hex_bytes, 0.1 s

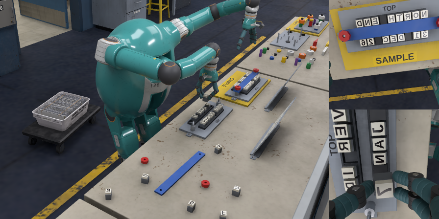R 239 855 1602, -2 100 1, -85 -2 52, 21, tips 0 -19 145, 12 18 147, -12 19 147. L 472 706 1933, 0 100 0, -68 0 -74, 126, tips 0 75 145, 12 -74 147, -12 -74 147. Base. Camera 954, 2 51 86, 100 -4 0

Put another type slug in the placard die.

7457EE878800800800F34800800800800800800800800800800800800800800800000800800800800800800800800800800800800
